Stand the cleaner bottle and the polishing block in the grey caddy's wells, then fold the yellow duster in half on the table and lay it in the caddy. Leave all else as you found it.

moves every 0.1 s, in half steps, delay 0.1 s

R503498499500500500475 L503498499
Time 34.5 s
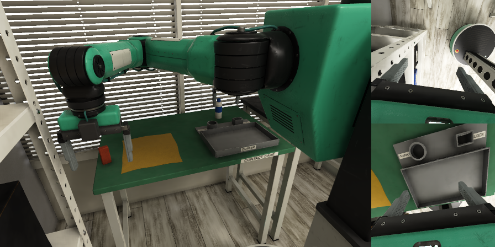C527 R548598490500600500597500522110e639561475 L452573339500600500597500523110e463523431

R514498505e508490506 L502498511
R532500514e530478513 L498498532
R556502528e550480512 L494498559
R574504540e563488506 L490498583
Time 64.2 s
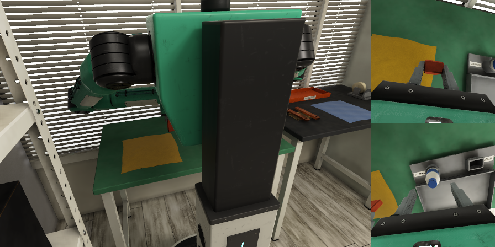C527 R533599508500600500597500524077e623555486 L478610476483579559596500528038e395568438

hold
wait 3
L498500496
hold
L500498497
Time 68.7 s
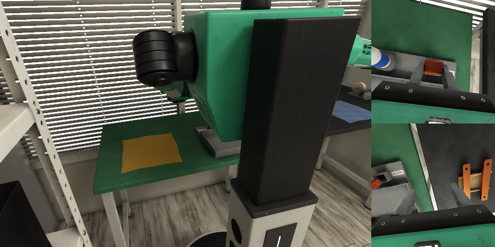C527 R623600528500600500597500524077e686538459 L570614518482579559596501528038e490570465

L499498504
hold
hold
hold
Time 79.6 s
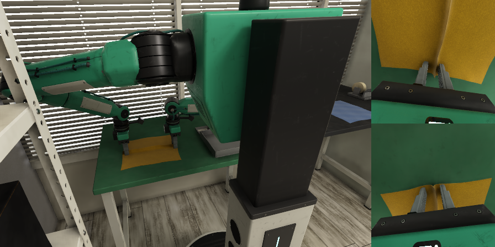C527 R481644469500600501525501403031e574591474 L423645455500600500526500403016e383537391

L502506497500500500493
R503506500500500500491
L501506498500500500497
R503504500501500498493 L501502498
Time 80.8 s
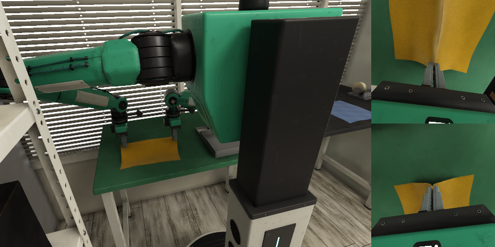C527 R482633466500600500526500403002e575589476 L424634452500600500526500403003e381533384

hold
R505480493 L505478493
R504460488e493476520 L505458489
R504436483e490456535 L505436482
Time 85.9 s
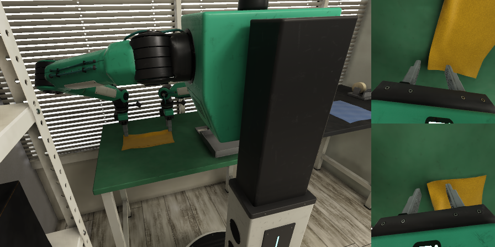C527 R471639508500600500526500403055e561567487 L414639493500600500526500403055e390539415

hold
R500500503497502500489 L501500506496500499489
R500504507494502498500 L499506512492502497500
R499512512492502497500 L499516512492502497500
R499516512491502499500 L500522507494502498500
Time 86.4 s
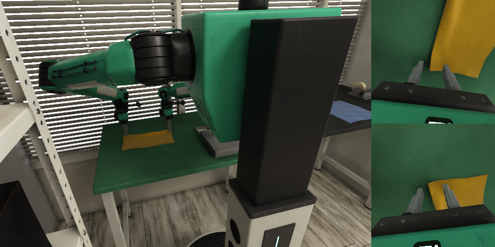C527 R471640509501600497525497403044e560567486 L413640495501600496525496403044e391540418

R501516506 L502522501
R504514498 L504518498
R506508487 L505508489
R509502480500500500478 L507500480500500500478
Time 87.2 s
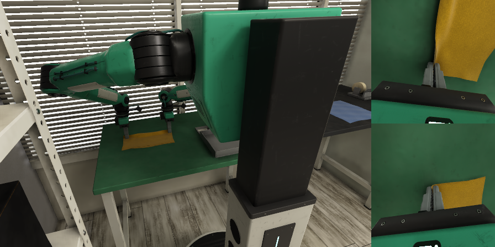C527 R472644505501600494524494403003e560569485 L415645491502600494524494403003e391543418

R502496497 L502496497
R502492497 L502492497
hold
hold
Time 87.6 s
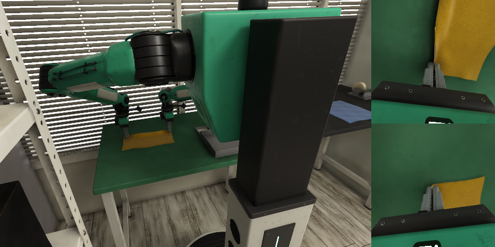C527 R472643505501600494524494403003e560569485 L415644491502600494524494403003e391543417

hold
R509480487502500501500e512504504 L508478489502500501500
R517458475e529500515 L516458477
R525436464504498501500e540492523 L526434462503498502500
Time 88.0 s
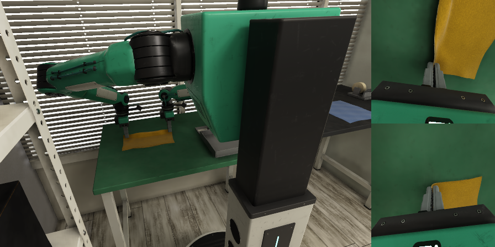C527 R473640503501600494524494403003e562569486 L415641489502600495524494403003e390541416

R532422454 L532418454503498502500
R534414451503500500500 L533412450504500501500e479458453
R536410452503500500500 L535412449
R540412453503500500500 L540412450502500501500
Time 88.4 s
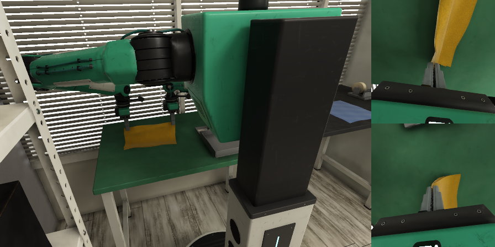C527 R481621492500600498525498403003e574565493 L423622478500600498525498403003e384531402

R545414456503500500500 L545414453502498501500
R557420464503498500500 L556418461502498501500
R572426474 L571424472
R588438486 L586436482500500500500
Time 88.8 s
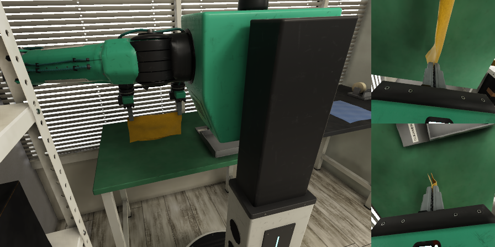C527 R491605485500600501526501403003e581561497 L433606470499600500526501403003e382528396

R596450499e583470521 L597448494e512488557
R602466508498498499500e593460521 L603464506e521490578
R605480514e601470512 L606478513498498499500e529498591
R604492522 L607492518e537508597
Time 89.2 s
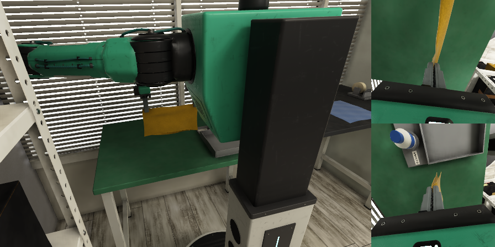C527 R512596486500600501527501404003e600554502 L454596470499600500526501404003e385525407

R604502526 L605500524e547510601
R605506527 L607504526e554512601
R605506527 L607506526e562512600
R603504528 L605506527e572512596
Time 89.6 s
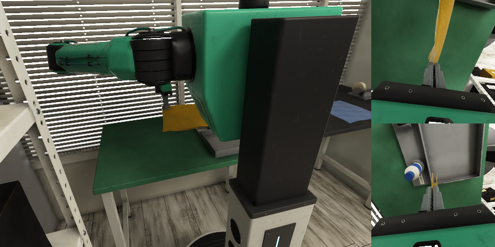C527 R534597492500600500527501404003e624551500 L477597476500600500527500404003e395527429

R603506528500498500500 L604504526e576514590
R603506528 L604504526e576510583
R604506526 L604506526503498500500
R601502527 L604504526
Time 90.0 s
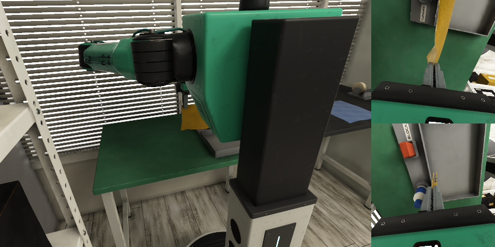C527 R560599499500600500527501404003e653548490 L502599483499600500528500404003e416530454

R601504527 L604504526
R597506526 L599504525
R590504524 L592506522
R569502519 L569504516e568508533
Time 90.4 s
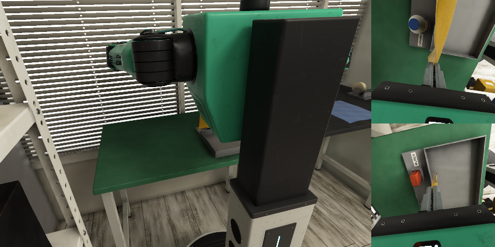C527 R579600505500600500528500404003e667545480 L522600489499600500528500404003e431532464

R546502510 L546500510e548500522
R519500504 L519500504
R503498500 L503500500
hold
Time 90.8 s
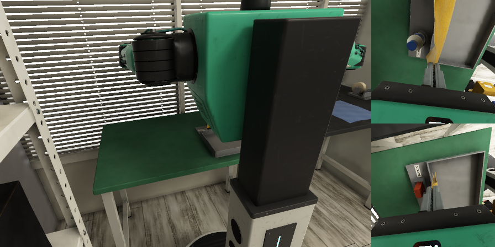C527 R588601508500600500528500404003e674542473 L531600491499600501528501404003e442533469

hold
hold
hold
L498498496
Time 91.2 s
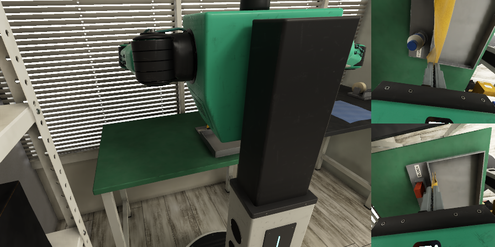C527 R588600508500600500527500404003e674542473 L531600491500600501528501404003e442533469

R497498498 L495498497
L495498497
hold
hold
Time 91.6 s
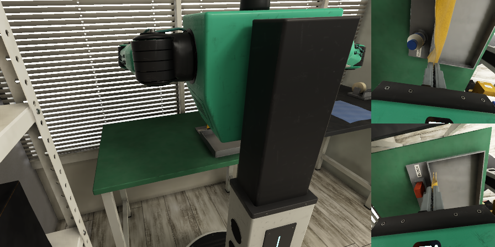C527 R587601508500600500527500404003e674542473 L530600491500600501528501404003e442533469

hold
hold
hold
hold
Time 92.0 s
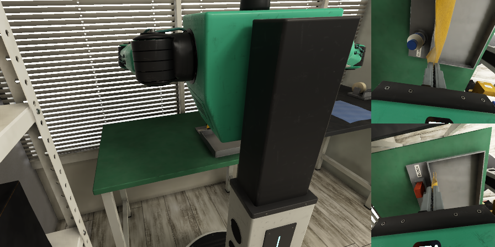C527 R587601508500600500527500404003e674542473 L530600491499600501528501404003e442533469

hold
hold
hold
R497520493 L498522496498500499500
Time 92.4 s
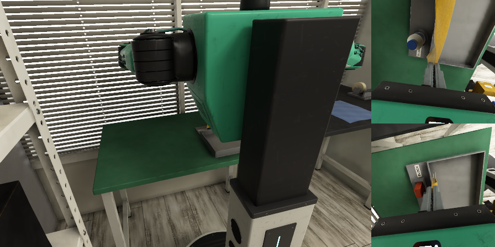C527 R587601508500600500527500404003e674542473 L530600491499600501528501404003e442533469

R499544487 L498546489
R505560465 L505560465
R514564439500500500500 L514566441
R519562421 L519564423
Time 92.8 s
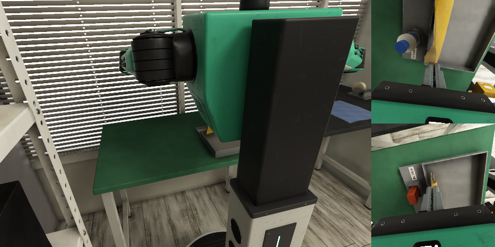C527 R589613501500600500527500404003e676546470 L532613484500600500528500404003e443541468

R521558414 L521560417e517540497
R522560420 L519562421
R519564428 L519564428
R515564433 L516566431
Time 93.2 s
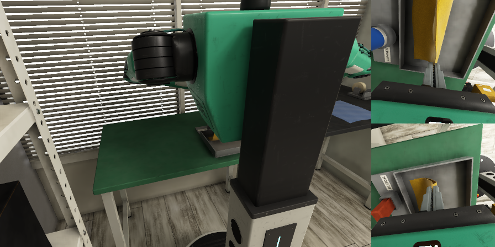C527 R593625485500600500527500404003e680548464 L536625469500600500528500404003e445548467

R516562435 L516562435
R513548446 L512548448
R509532462 L508534464
R504516481 L504516481
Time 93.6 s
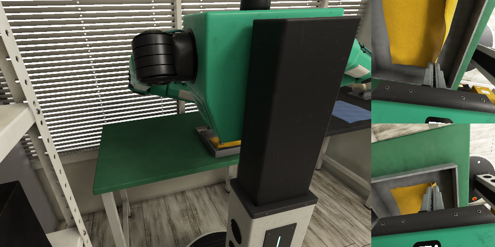C527 R597638473500600500527500404003e683551458 L540638457500600500528500404003e450559465

L500504493
hold
hold
hold
hold
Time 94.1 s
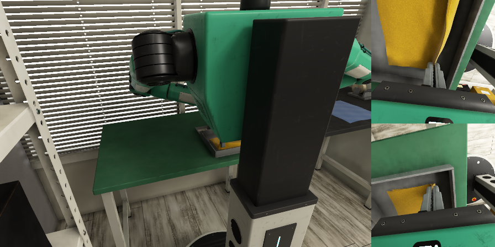C527 R597639472500600500527500404003e683552457 L540639456500600500528500404003e451561465

R500498497500500500538 L498498499500500500538
hold
hold
hold
hold
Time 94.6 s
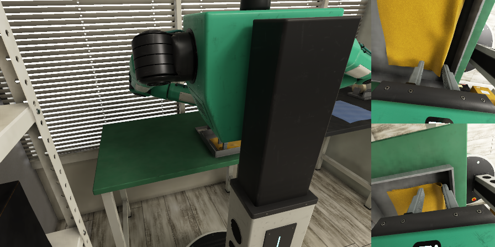C527 R597639472500600500527500404041e683552457 L540639456500600500528500404041e451561465

hold
R498488499 L500490497
R498472499 L500472497
R498448499 L497448498
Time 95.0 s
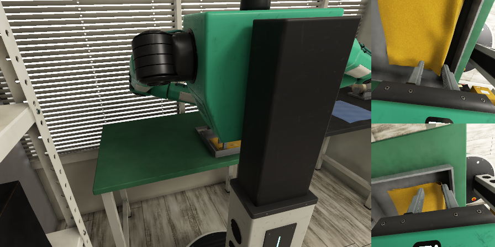C527 R597636472500600500527500404041e684551457 L540636456500600500528500404041e451560465

R500426500 L494426498e492456514
R505412503500500500540 L491412499500500500540e489446516
R508408506500500500540 L486408500500500500540e485446511
R510408510500500500540 L483410500500500500540
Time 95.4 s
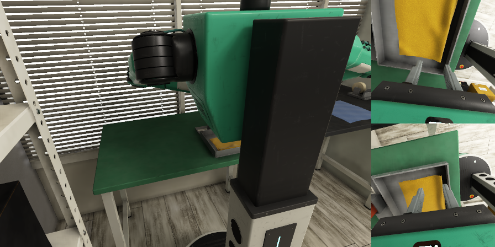C527 R598619473500600500527500404064e687543455 L538618456500600500528500404070e448549468

R512412511500500500540 L480414501500500500540
R510428510498500499528 L483428500
R507448507 L487448501
R505470503 L491470499
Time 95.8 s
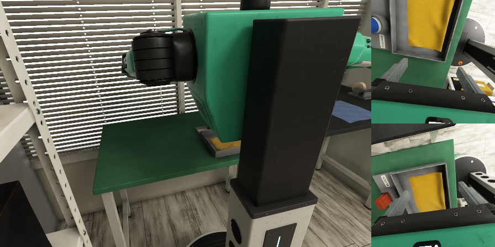C527 R601604475500600500527500404110e690537453 L535604457500600500528500404110e444542468

R500488500
hold
hold
hold
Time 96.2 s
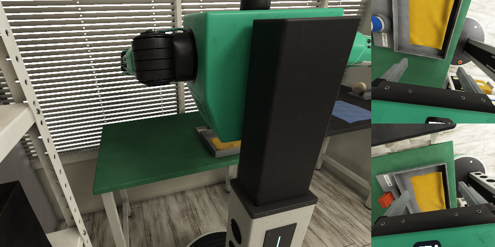C527 R601602476500600499527499404110e690535452 L534602457500600500528500404110e443539469

hold
R500498497
hold
L498498499
